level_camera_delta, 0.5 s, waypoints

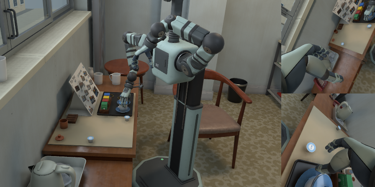R -63 945 1839, -1 100 0, -45 0 -89, 50, tips 13 8 105, 20 71 105, 6 71 106, -8 34 55. L 37 478 1352, 17 98 -6, 92 -18 -35, 70, tips 13 2 105, 17 -81 105, 3 -81 105, -11 -81 102. Base. Camera 1678, 2 42 91, 100 -4 0

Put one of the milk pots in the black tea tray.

R511550451500478498501t500500500i500500500m500500500r500500499 L501500500500500500501t500501500i500500500m500500500r500500500 B500500500
